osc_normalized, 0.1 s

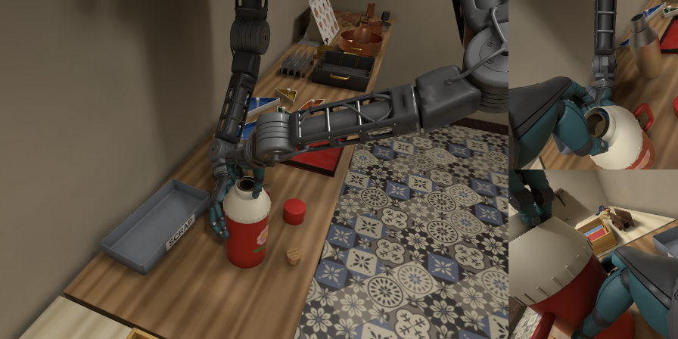R 384 82 109, -3 88 -47, 100 3 0, 96, tips 15 -14 122, 21 103 125, 5 101 126, -12 97 122. L 383 101 251, 1 1 -100, 12 99 1, 51, tips 16 -13 125, 24 -80 125, 6 -79 125, -10 -43 56. Base. Camera 815 550 802, -55 -55 -63, -72 70 3

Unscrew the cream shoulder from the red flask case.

[0.000, 0.000, 0.000, 0.000, 0.000, 0.000, -0.79, 0.000, 0.000, 0.000, 0.000, 0.000, 0.000, 0.000, 0.000, 0.000, 0.000, 0.000, 0.000, 0.000, 0.000, 0.000, -0.002, -0.002, 0.198, 0.26, 0.000, 0.000, 0.000, 0.000, 0.000, 0.000, 0.000, 0.000, 0.000, 0.000, 0.000, 0.000, 0.000, 0.000, 0.000]
